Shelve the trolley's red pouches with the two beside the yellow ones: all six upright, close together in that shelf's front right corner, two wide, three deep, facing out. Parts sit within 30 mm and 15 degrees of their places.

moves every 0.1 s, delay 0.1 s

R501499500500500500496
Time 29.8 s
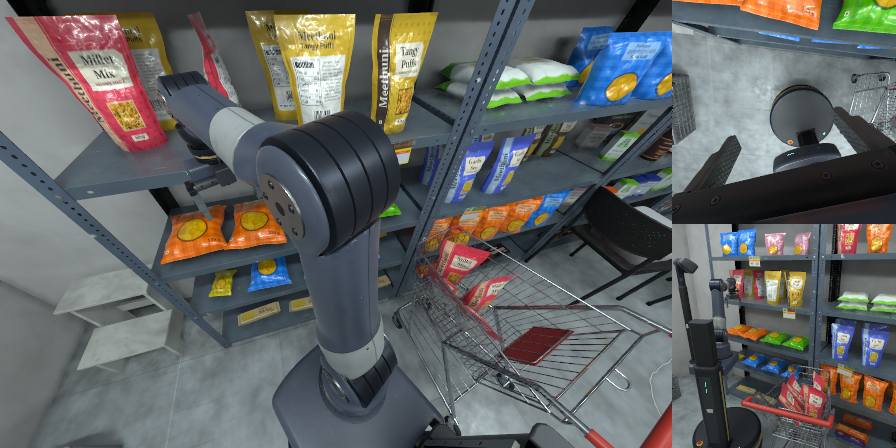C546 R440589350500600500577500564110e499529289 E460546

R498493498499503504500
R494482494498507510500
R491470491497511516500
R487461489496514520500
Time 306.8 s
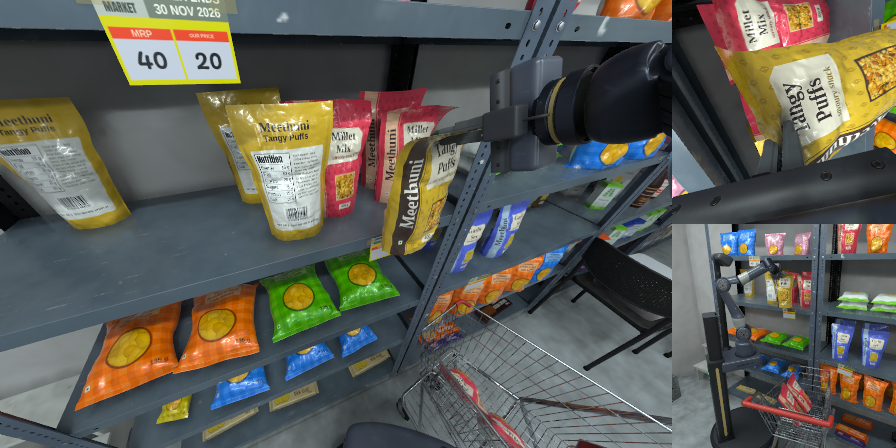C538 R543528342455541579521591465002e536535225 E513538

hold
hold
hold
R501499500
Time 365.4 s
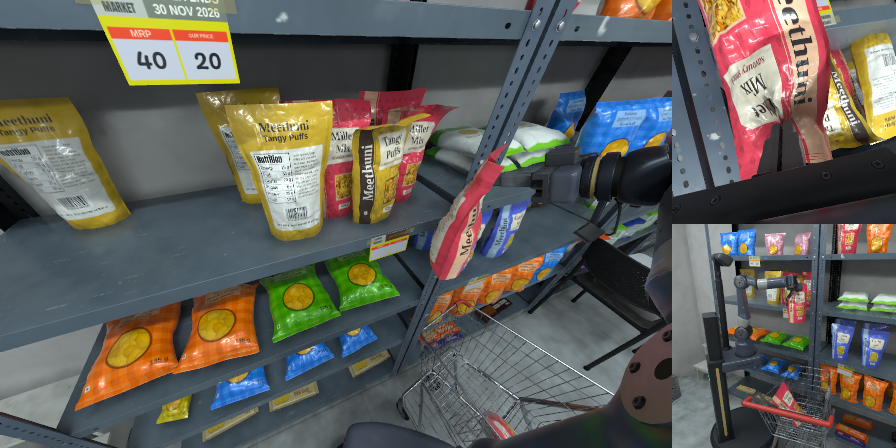C538 R575549354442537573422500438002e550531252 E513538

R488457503506511503500
R490463503506509503500
R491470502505507503500
R494477501504506502500
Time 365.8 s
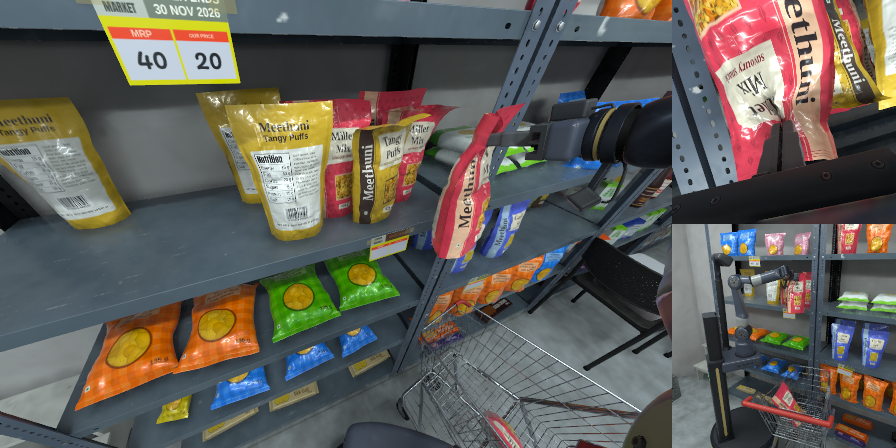C538 R569530356453527584413500451002e543531243 E513538

R496483500503504501500
R498489500502503501500
R500494501
R500498500
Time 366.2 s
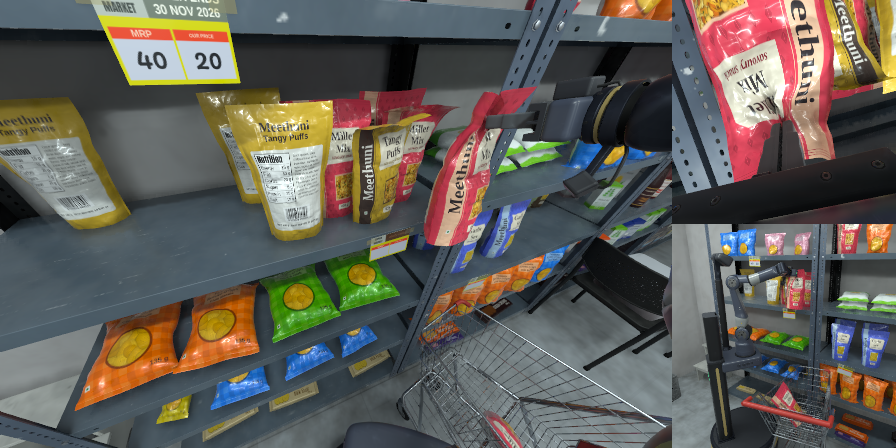C538 R567525356456524587411499455002e541531241 E513538

hold
hold
hold
hold
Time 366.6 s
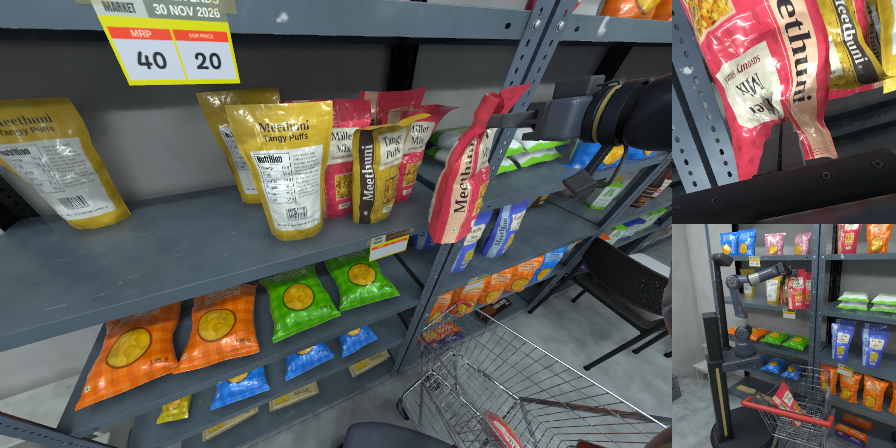C538 R567525356456525587411499455002e541531241 E513538

R501499499
R502499499501500499500
hold
hold
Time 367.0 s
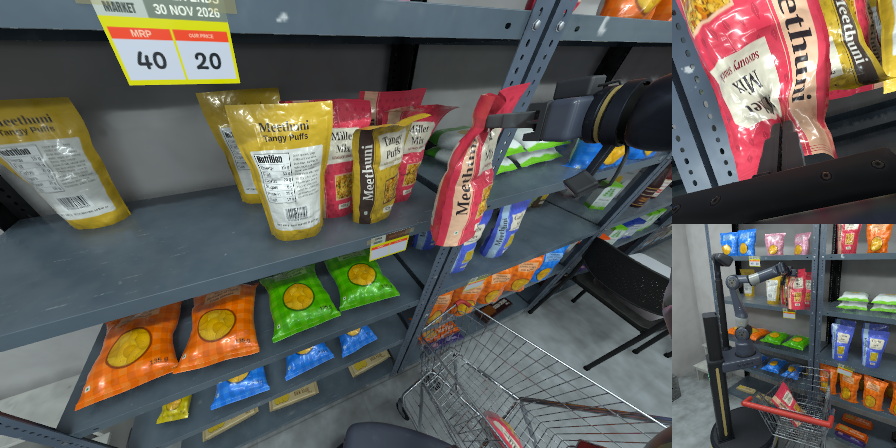C538 R568525356457525587411500455002e541531241 E513538

hold
hold
hold
hold
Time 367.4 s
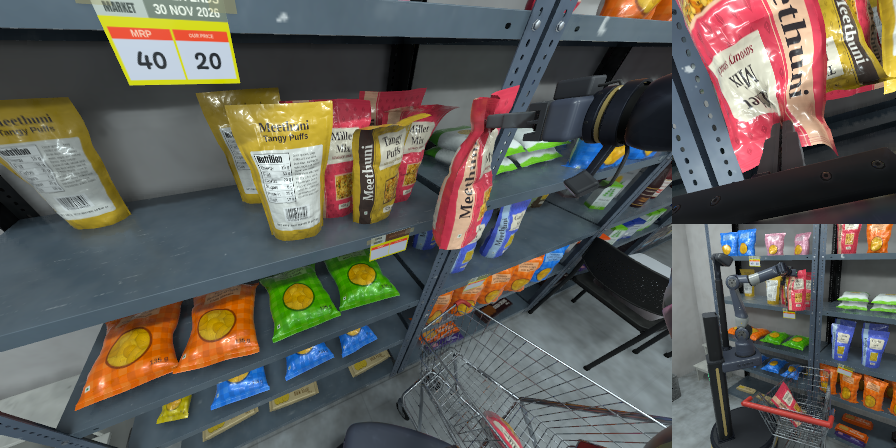C538 R568525356457525587411501455001e541531241 E513538

hold
hold
hold
hold
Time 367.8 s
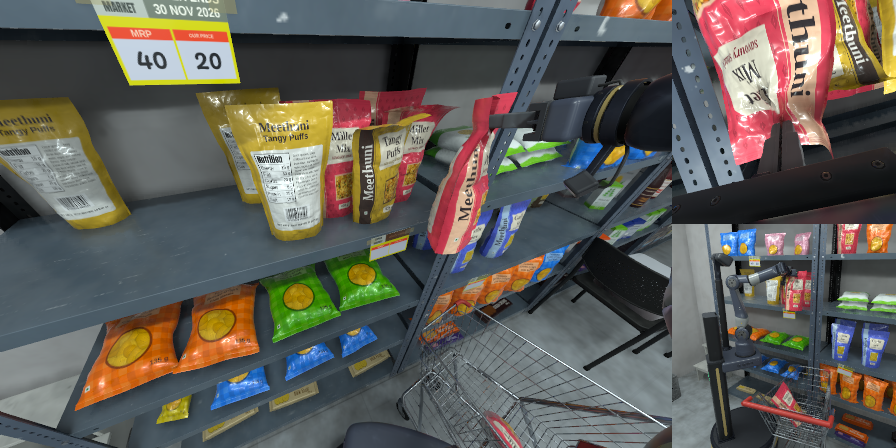C538 R568525356457524587411501455001e541531241 E513538

hold
hold
hold
hold
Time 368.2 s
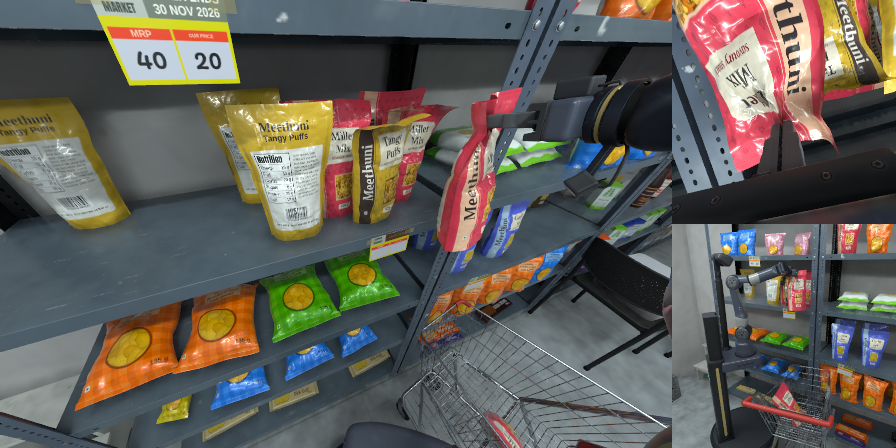C538 R568525356457524587411501455002e541531241 E513538

hold
hold
hold
hold
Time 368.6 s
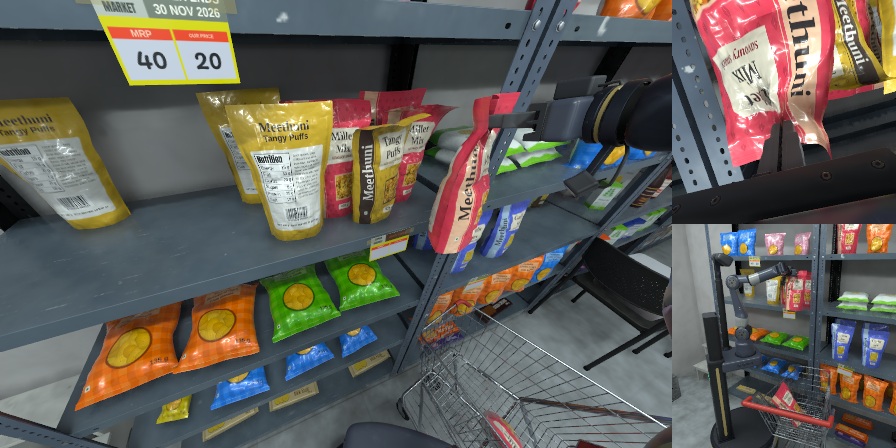C538 R568525356457524587411501455002e541531241 E513538

hold
hold
hold
hold
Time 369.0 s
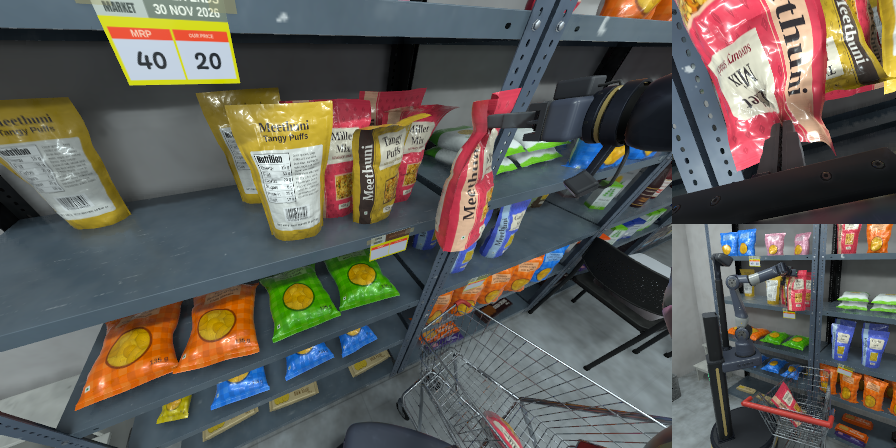C538 R568525356457524587411501455002e541531241 E513538

hold
hold
hold
hold
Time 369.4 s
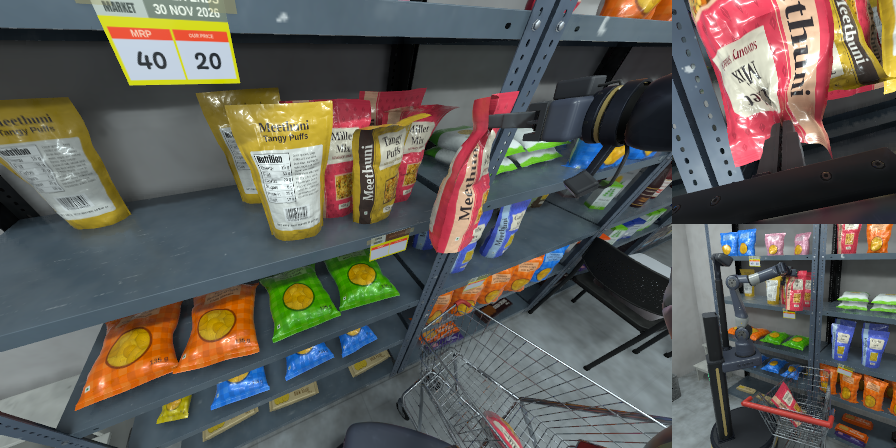C538 R568525356457524587411501455002e541531241 E513538

hold
hold
hold
hold
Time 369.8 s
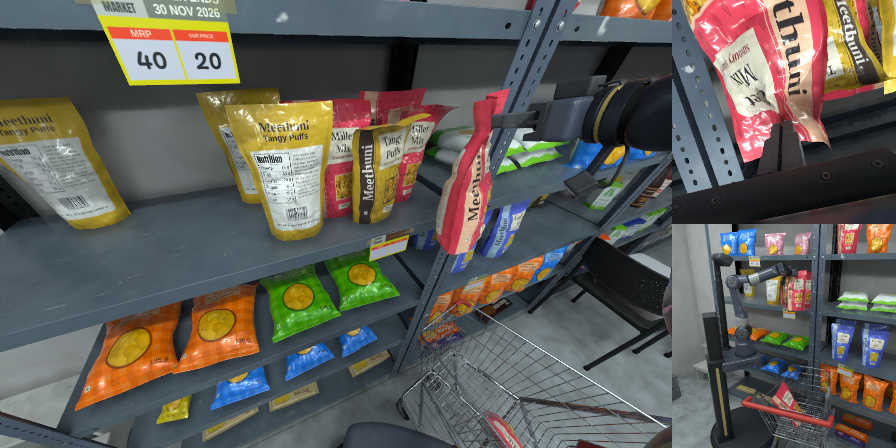C538 R568525356457524587411501455002e541531241 E513538

hold
hold
hold
hold
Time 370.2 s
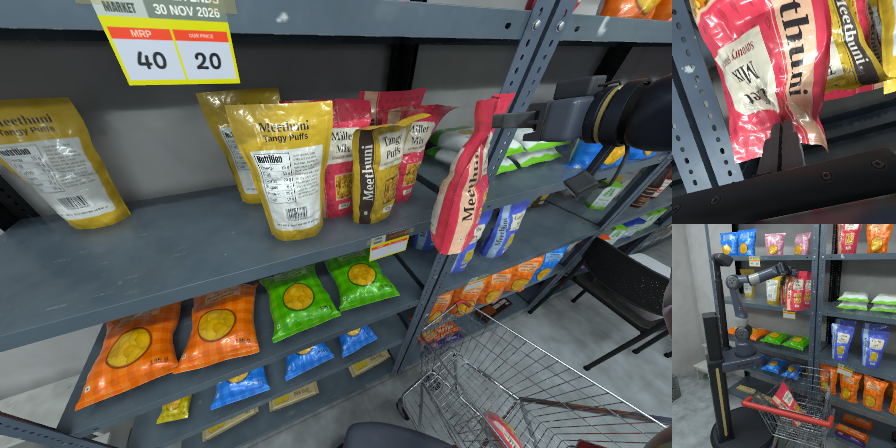C538 R568525356457524587411500455002e541531241 E513538

hold
hold
hold
hold
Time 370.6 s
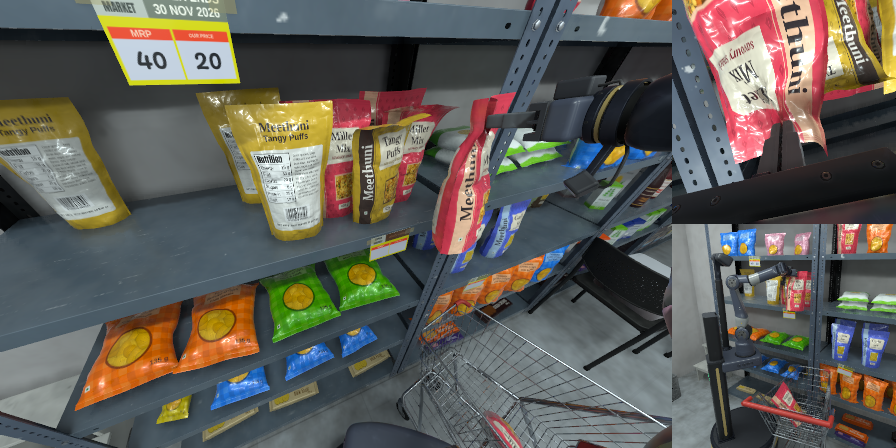C538 R568525356457524587411501455001e541531241 E513538

hold
hold
hold
hold
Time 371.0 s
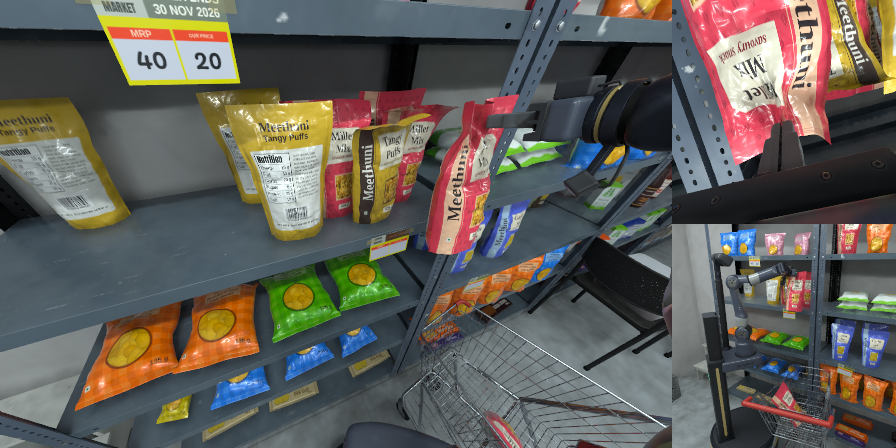C538 R568525356457524587411501455001e541531241 E513538

hold
hold
hold
hold
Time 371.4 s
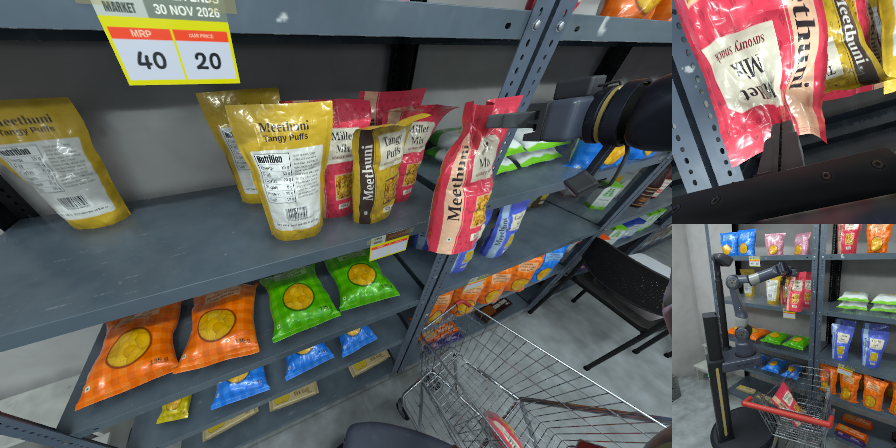C538 R568525356457524587411501455001e541531241 E513538

hold
hold
hold
hold
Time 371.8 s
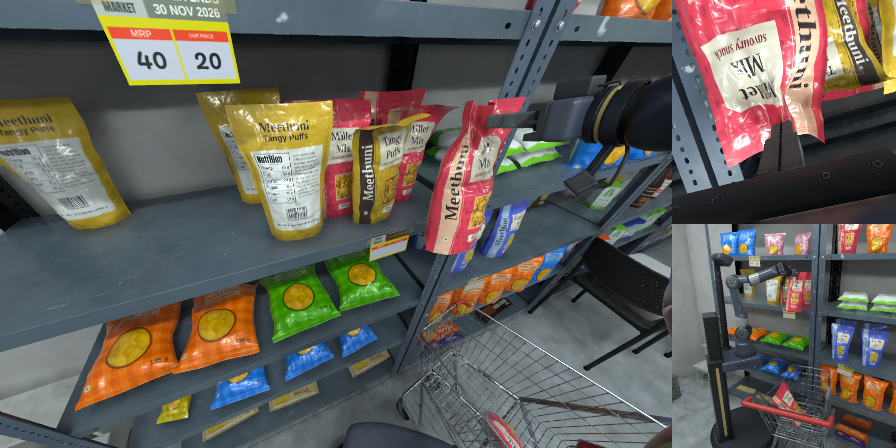C538 R568525356457524587411501455001e541531241 E513538

hold
hold
hold
hold
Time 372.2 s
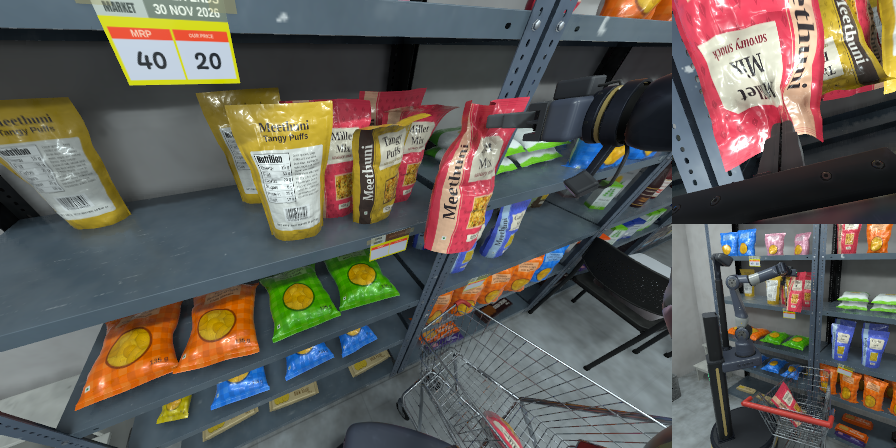C538 R568525356457524587411501455001e541531241 E513538

hold
hold
hold
hold
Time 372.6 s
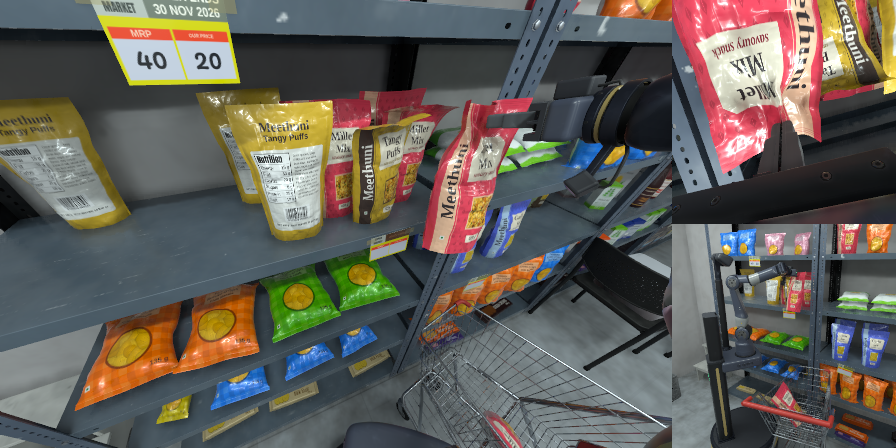C538 R568525356457524587411501455001e541531241 E513538

hold
hold
hold
hold
